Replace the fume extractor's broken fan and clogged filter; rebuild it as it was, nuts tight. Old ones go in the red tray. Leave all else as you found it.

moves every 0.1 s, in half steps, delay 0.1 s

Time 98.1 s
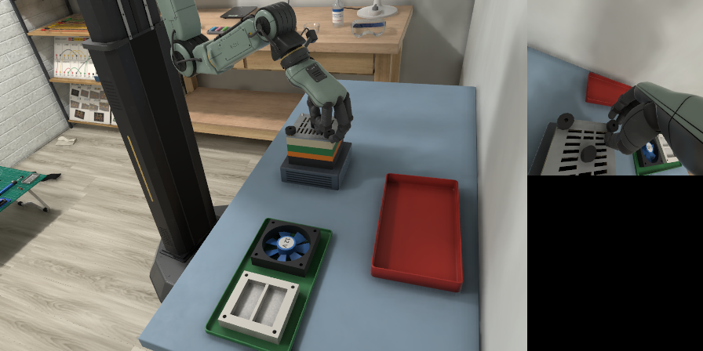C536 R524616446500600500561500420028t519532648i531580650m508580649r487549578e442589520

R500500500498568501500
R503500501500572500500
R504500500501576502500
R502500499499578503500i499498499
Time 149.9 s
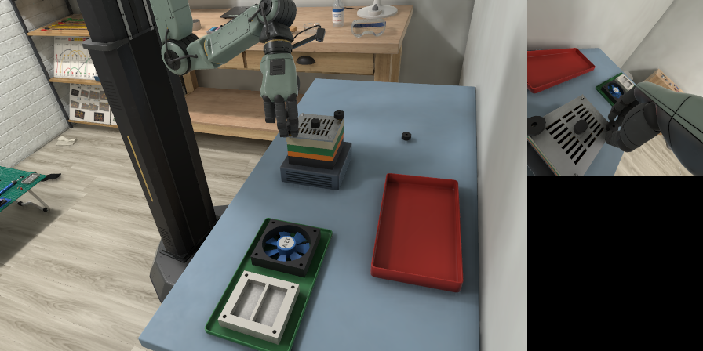C536 R503616455501600500481500402020t519536649i531576650m508574650r487548579e435590527

R500502500501470502500t503520494i499492498m500492496r500500497
R497500499501444502500t504527490i498488496m499487494r500500496
R498500501500430500500t503525491i499489496m499489495r500500496
R500500500500428500500i498488496m500489496r500500497
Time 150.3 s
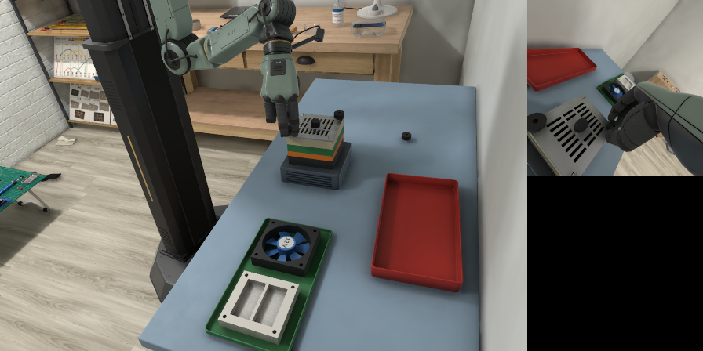C536 R503616455500600500495500400015t520539648i530575649m508572649r487549576e432590529

R499498498500432500500t500523492m500490496r500500497
R499498498501436497500t499522492r500500497
R500500500501438497500t499521493i499490497m500491496r500501497
R500500500499440498500t498519494i499491497m500492497r500501497
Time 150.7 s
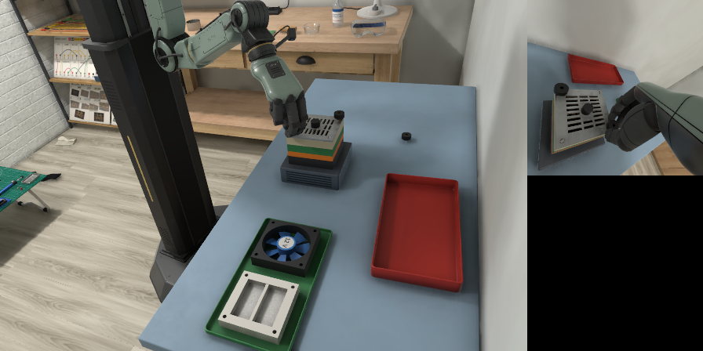C536 R502616455500600500546501411014t521539648i530574649m507572649r487549572e426590534

R500498500499440498500t498518494m500493497r500501497
R500500500500440500500t498517494
R499500498500438500500t499516495i499492498r499501498
R499500498502434499500i499493498m500493497r499502499
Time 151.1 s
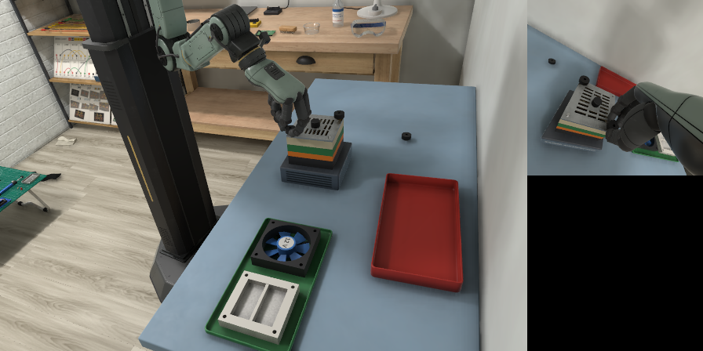C536 R502616455500600500581500441015t520539648i531574649m507572649r487550569e429590534

R501500497503430501500t499516495
R501500497501424502500t499515495
R502500499500424500500t499510497i499496498m500496498
R502500499500434500500t500502500i500499500m500499500
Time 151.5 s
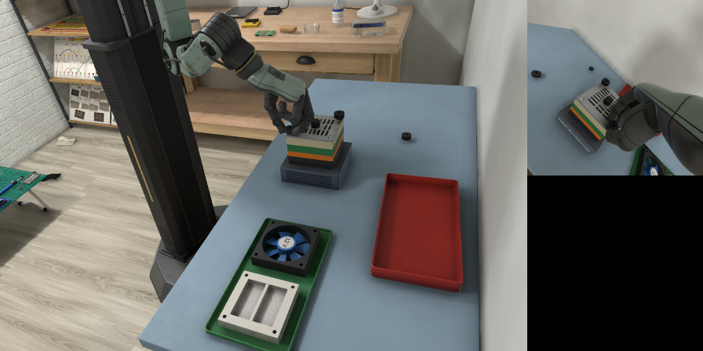C536 R502616454500600500600500491015t520539648i531574649m507572649r486552568e435590524

R500500500501456502500t500501500i500501500m500501500
R500500500503500501500t500500499
R500500500503540501500i500501500m500501500
R499500503501566502500t499500500i500501500m500502500
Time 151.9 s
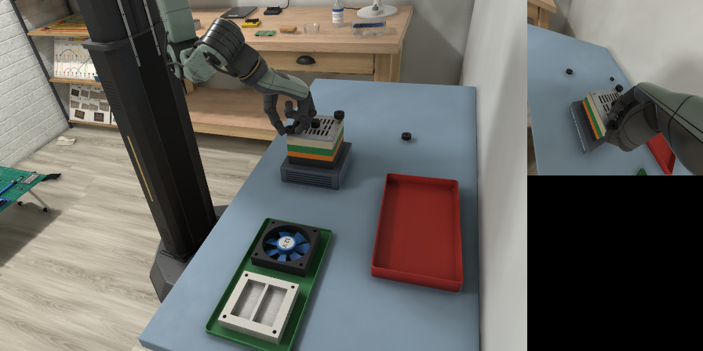C536 R502616454501600500598499519018t520537648i531575649m507573649r486552568e439589516

R499500503501576502500t500497500i500504500m500504500
R499500503498574501500t501497500m500504500
R501500502497570499500i500502500
R501500502497566499500m500502500r500498504
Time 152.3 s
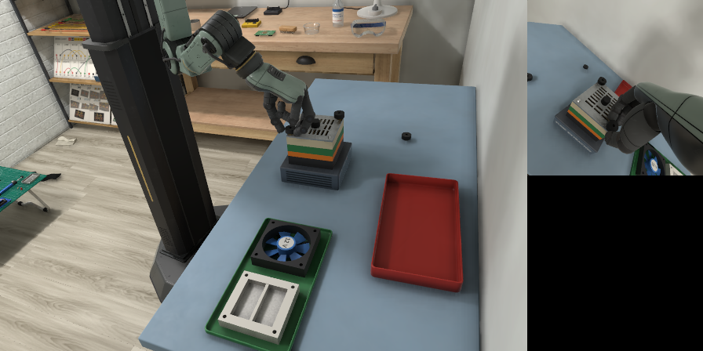C536 R502616454500600501595501468025t520534648i531579649m507577649r486552568e433590529

R500500500498564501500t500499500i499500500r501497508
R500500500498562501500i499501500m501502500r501497508
R501500502500560500500r500499506
R501500502499560498500t500499501r500500504
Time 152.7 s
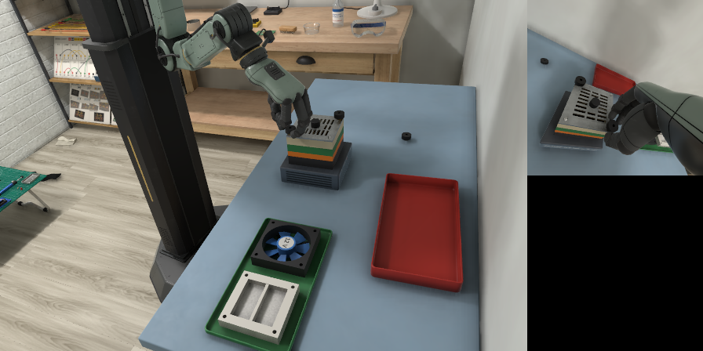C536 R502616455500600501568501427027t520533648i531579649m508580649r487549575e427590535

R500500500498562501500r500500503
R500500500499562503500
R503500501498566501500t500503500i500499501m500498501
R503502501500570500500t500506500i500497501m500496501
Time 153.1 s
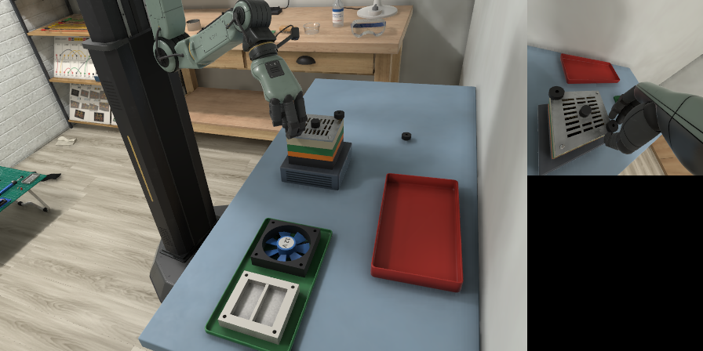C536 R502616455500600500527500404029t520532649i531580649m508580649r487548579e427590533

R503500501501568502500i500496500m500495500
R502500499501558502500t500504500i500494500m500494500
R502500499501534502500t501506498i500496499m500497498r500500499
R500500500501496502500t502516495i499494498m499494497r500500497
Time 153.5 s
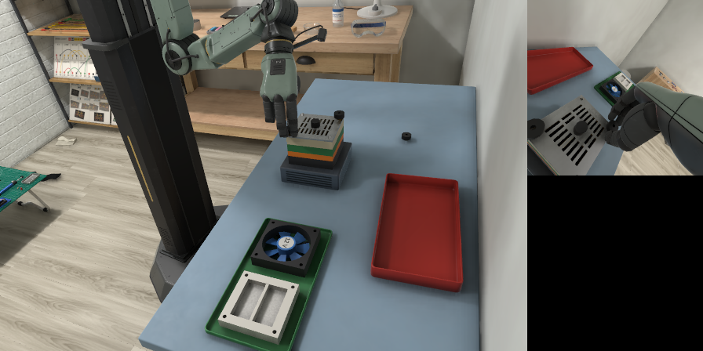C536 R503616455501600499478500402020t519536649i531576650m508576650r487548579e436590527

R500500500501462502500t502521493i499492497m499491496r500500496
R497498499501438502500t502521493i499492497m499491496r500500496
R497498499500428500500t502522492i499491497m500490496r500500497
R497498499499430498500r500500497
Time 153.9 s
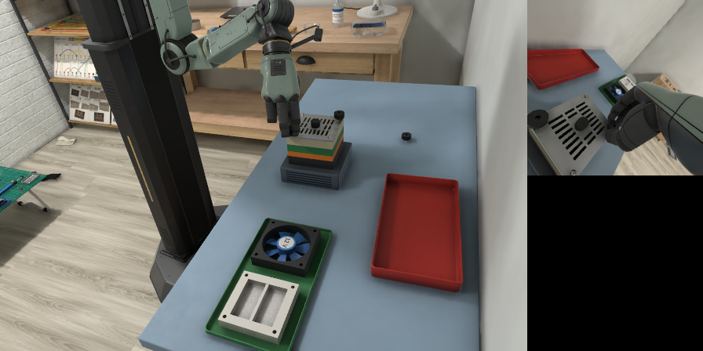C536 R503616455500600500500500400016t520539648i531573649m508575649r487548575e432590529

R499498498499434498500t501523492i498490497m500489496r500501497
R499498498500436500500r500501497
R499498498500438500500t501522493r500501497
R499498498499438498500t500521493r500501497
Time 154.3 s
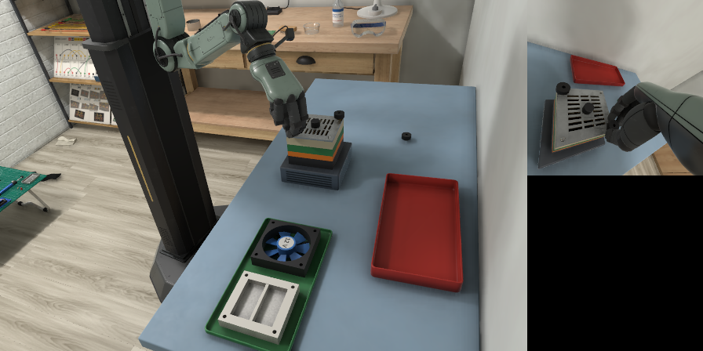C536 R503616455499600500548500412016t520539648i530573649m508574649r487549571e426590535

R499498498501438497500t500520493i499491497m499490496
R499498498502438499500t500518494i499492497m499491496r500501498
R499498498500436500500t500517495i499493498r500502499
R499498498500432500500m500492497
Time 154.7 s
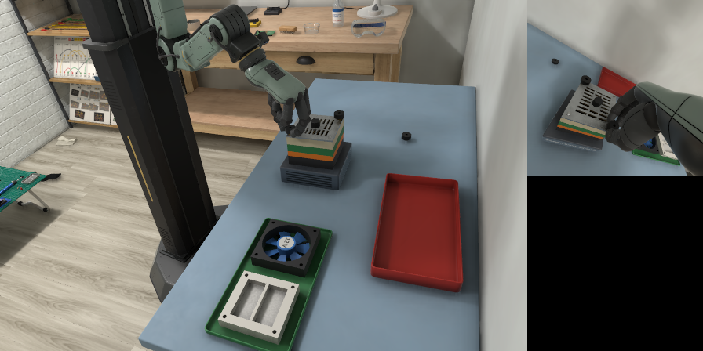C536 R502616455500600500582500443016t520539648i531573649m508574649r487550568e429590534

R501498497502426499500t500516495
R501498497502420499500
R501498497500424500500t500515495i499494498
R501498497500436500500
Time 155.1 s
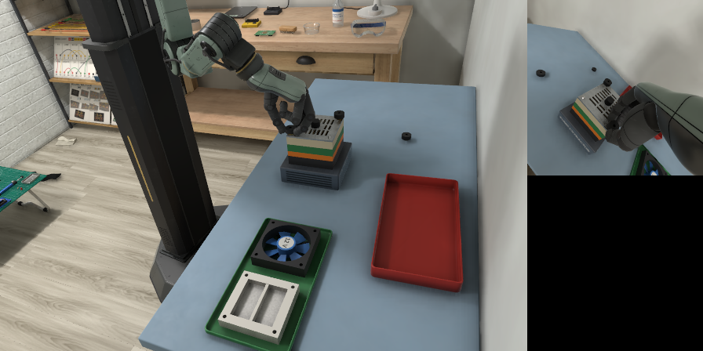C536 R502616454500600500600500495016t520539648i531573649m508575650r487552568e436590523

R501498497502456499500t499514496m500493497
R499498498502480499500
R500498500t499516495m500492497
hold
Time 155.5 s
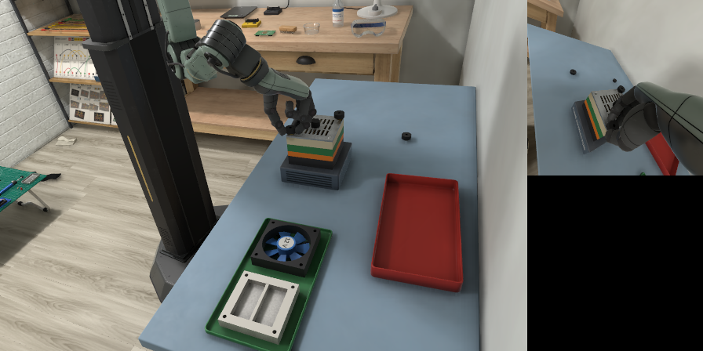C536 R502616454500600500596500528016t520539648i531573649m508575650r487552568e440589514

Rt499510497i499496499m500494498
hold
hold
Ri499496499
R500498500
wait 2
R500498500500522500500t500505499i500498500m500497499
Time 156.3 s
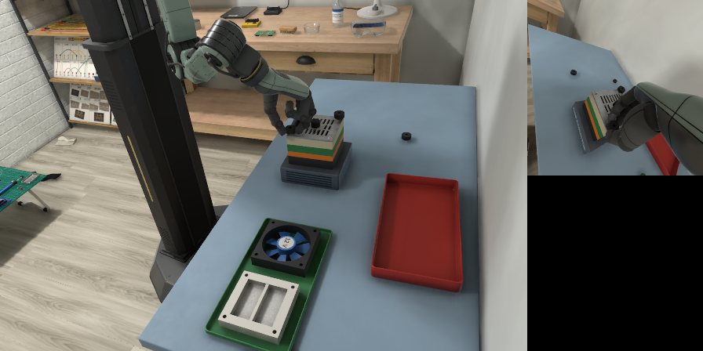C536 R502616454500600500596500528017t519538648i530574650m508575650r487552568e440589514

R500498500500546500500t500501500i501500500m500499500
R501498502500566500500t500499500i500501500m500501500
R501498502500578500500
R499500503498578501500t501499500i499501500m500501500
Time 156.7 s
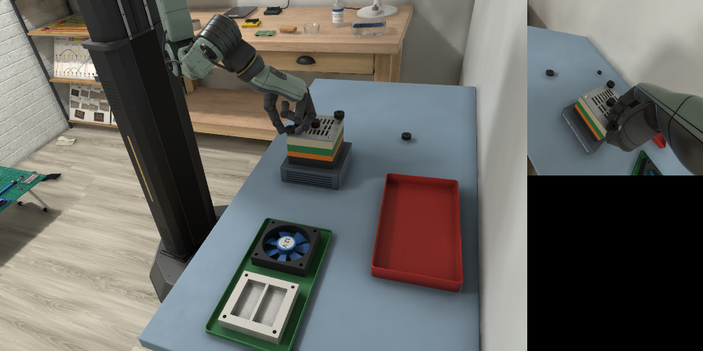C536 R502616454500600501599500490020t519536649i531574650m509576650r487552568e436590522

R500500500498572501500i500502500m500502500
R500500500497568499500t501496500i500504500m500504500
R500500500497564499500i500504500
R501500502498560501500r500499502
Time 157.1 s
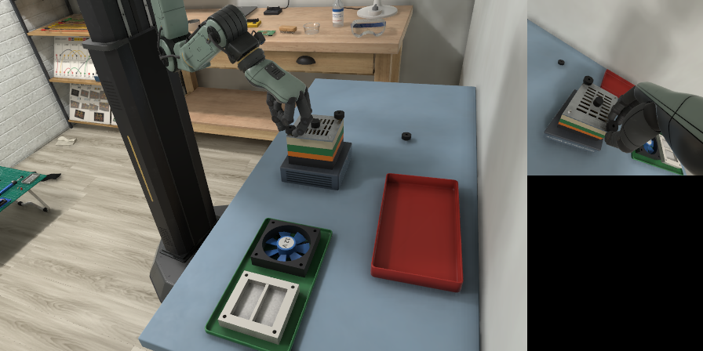C536 R502616454500600500580500439026t519534649i531578650m509579650r487552568e430590533

R501502502500560500500t500499500r500498506
R501500502500560500500r500497508
R501500502498560501500r500498508
R501500502498562501500r500499505
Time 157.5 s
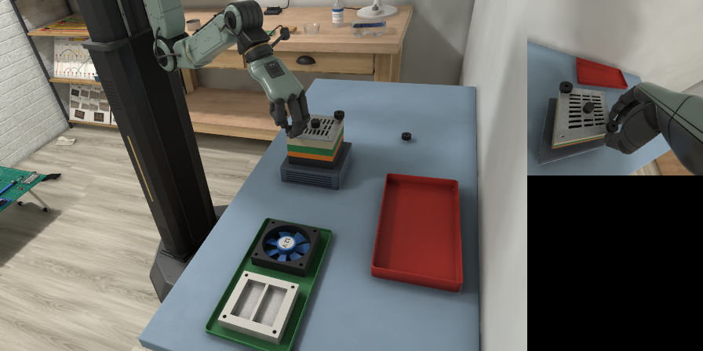C536 R502616455500600500544500410029t519532649i531580650m509580650r487549575e426590535

R502502499500566500500t500503500i500497500m500496500r500500504
R502500499501570502500t500505500i500495500m500494500
R503500501501568502500t500505500i500495500m500494500r500500501
R503500501501558502500t500504500i500496500
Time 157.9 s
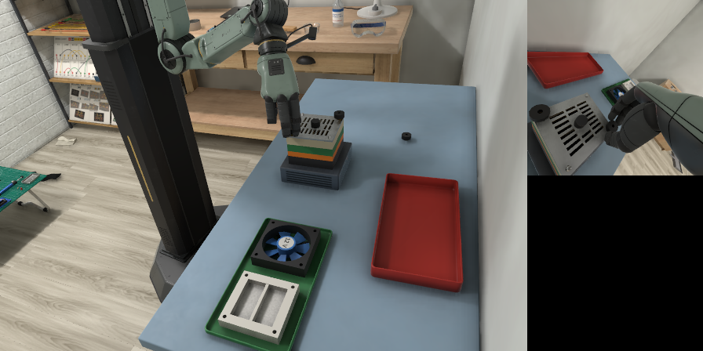C536 R503616455501600500494500400021t520536649i531576650m509576650r487549580e431590530

R500502500501536502500t501508498i499496499m499495498r500500499
R500502500501496502500t503520494i499491497m499490496r500500496
R498500501501460502500t504523492i498489496m499489495
R498500501503438501500t503519493i499492497m500491496r500500496
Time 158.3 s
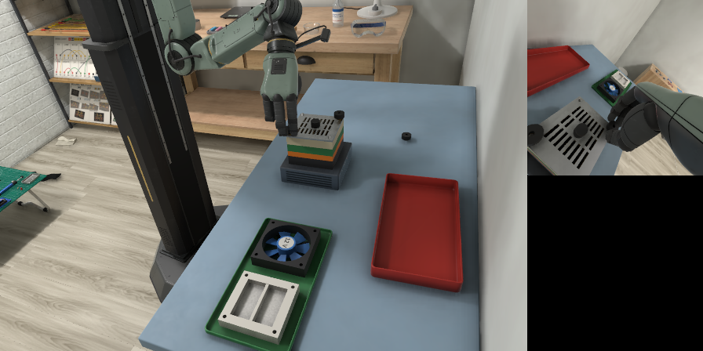C536 R503616455500600499482499402015t520538648i531573650m508573650r487549577e436590526

R500500500502430499500t501518495i499491498r500500497
R500500500499432498500t499516495m500492497r500500497
R500500500499434498500r500500497
R500500500500436500500t499514496i498493498m500493498r500501497
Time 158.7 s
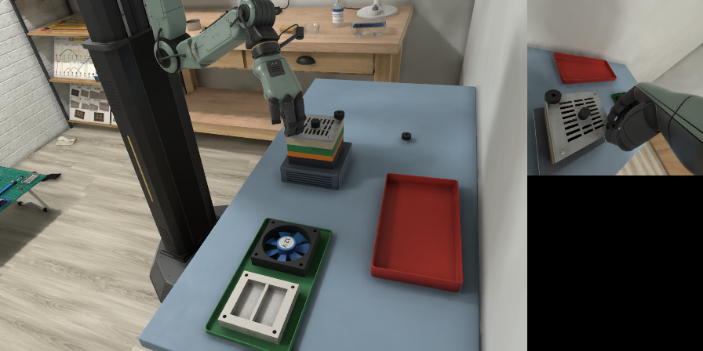C536 R503616455500600500532500405015t521539648i531573650m508573650r487549573e428590532

R500500500500440500500t499511497i498495498m500495498r500501497
R500500500499440498500t499509497i499496498r500501497
R498500501499440498500t499507498i499497499m500496499
R498500501500440500500m500497499r500501498
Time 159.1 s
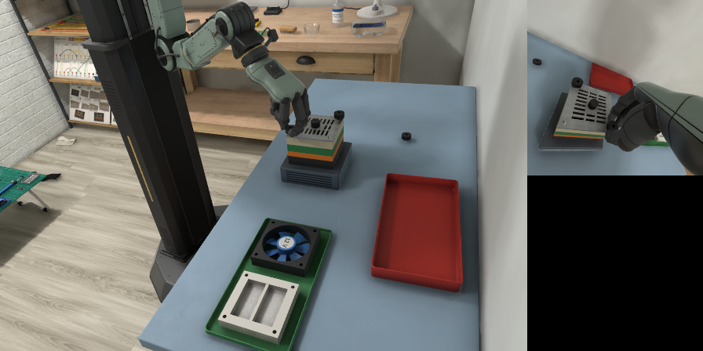C536 R503616455500600500572500430016t520538648i531573650m508573650r487550569e427590535

R500500500501436502500t499509498i499495499m500495498r499502499
R500500500503432501500
R499500498502428499500
R499500498500422500500
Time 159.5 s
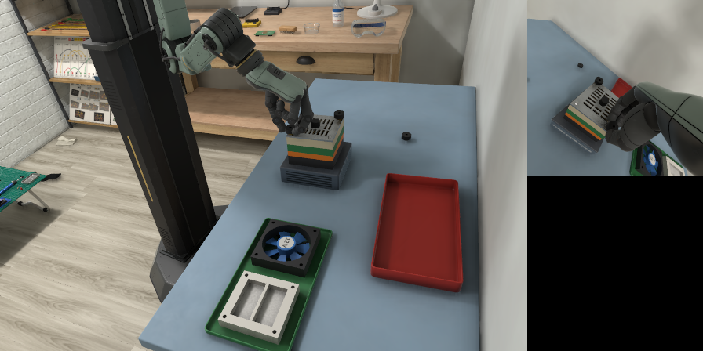C536 R502616454500600500596500473016t519538649i531573650m508573650r486552568e432590529

R500500500500426500500t500504499i500498499m500498499
R500500500501438502500t499500500i499500500m499500500
Rt500499500i500501500m500501500
R500500500503514501500i500501500
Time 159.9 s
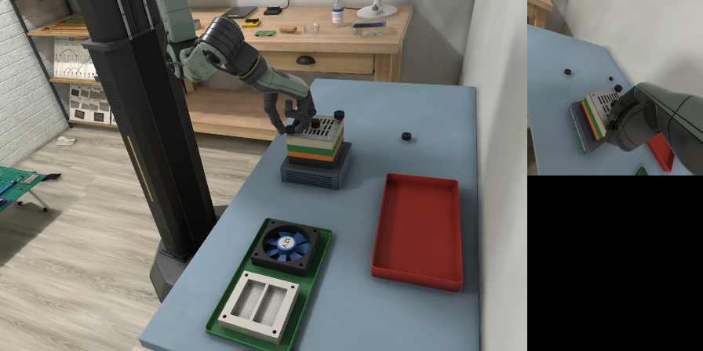C536 R502616454500600499597500523018t519537649i530574650m508574650r486552568e439589516

R500500500502552499500t500499500i500501500m501501500
R498500501500574500500t500499500i500501500m500502500
R499500503498580501500t500495500i500505500m500506500
R501500502498576501500i500506500m500507500r500498505
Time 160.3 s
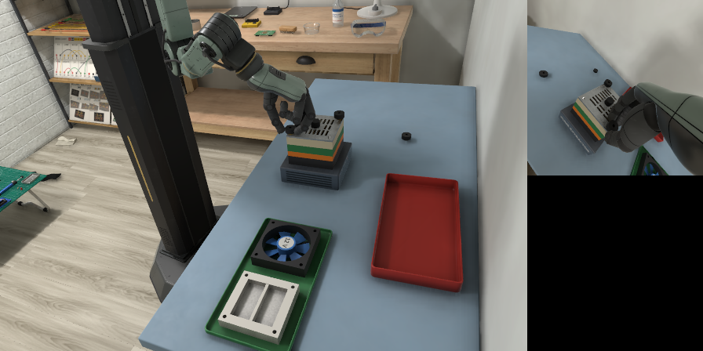C536 R502616454500600501598500482022t519535649i531576650m508576650r486552568e435590523

R501500502498570501500t500497500i500504500m500504500r500499506
R500500500497566499500i500501500r501499506
R500500500497562499500t500501500i500499500m500499500r501499506
R501498502497562499500r500498505
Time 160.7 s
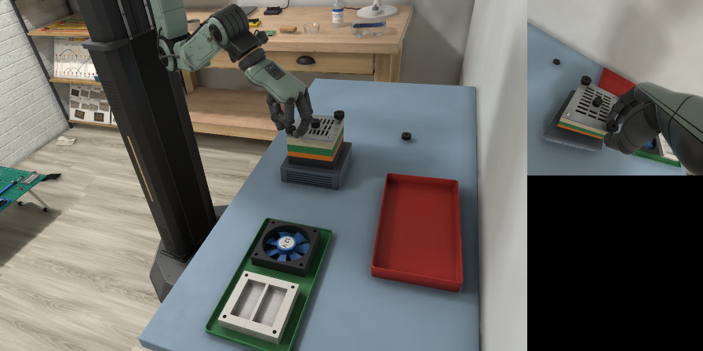C536 R502616455500600501576501435031t519531649i531581650m508581650r486550574e429590534

R501498502498562501500r500499504
R502500499500560500500r500499502
R502500499500562500500
R503500501498564501500t500502500i500498500m500498500
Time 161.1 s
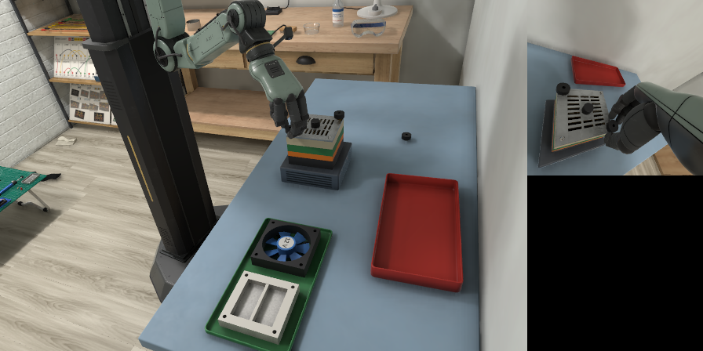C536 R502616455500600501539501408029t519532649i531580650m509581650r487548579e426590534

R503500501498568501500t500505500i500494500m500494500
R501500502500570500500t500505500
R502498499501564502500t500505500i500495500m500495500
R502500499501550502500t501506499i499497499m499497499r500500499
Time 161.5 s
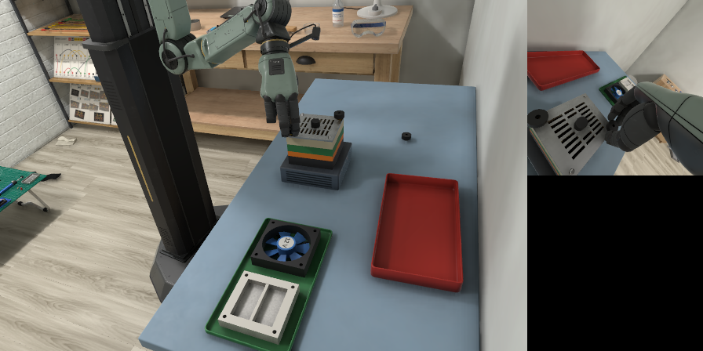C536 R503616455501600500488500401020t519536649i531575650m509576650r487548580e432590529

R502500499501516502500t502514496i499493498m499494497r500500497
R500500500501476502500t503518494i499493497m499492496r500500496
R498500501501448502500t503514495i499494498m500494497r500500496
R498500501500432500500t502513496r500500497
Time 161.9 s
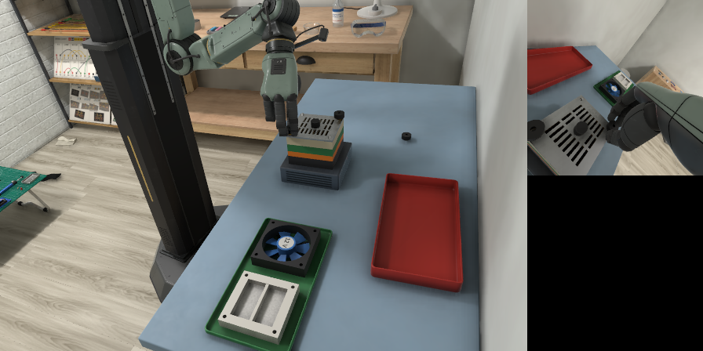C536 R503616455500600500487500401017t519538648i531574650m508574649r487548576e435590527

R499498498500428500500t501514496i499492498r500500497
R500498500499432498500t501518494i499490497m500493497r500501497
R500498500499436498500t501519494r500501497
R500498500499438498500i498489497m500491497r500501497
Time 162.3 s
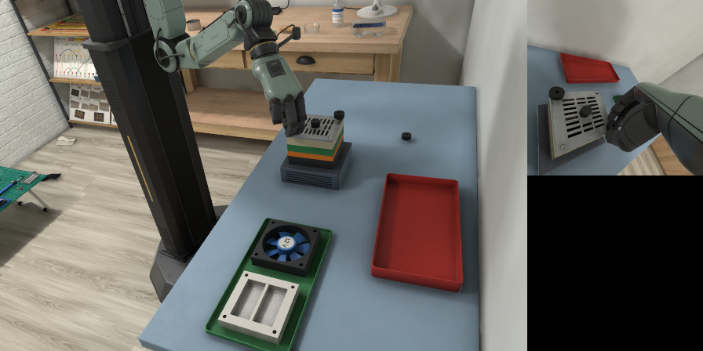C536 R502616455500600500538500407016t520538648i531574650m508574649r487549572e427590533

R500498500499440498500r500501497
R500498500502440499500
R500500500502440499500t501517495i499491497m499493497r500501498
R500500500500438500500t501516495r500502499
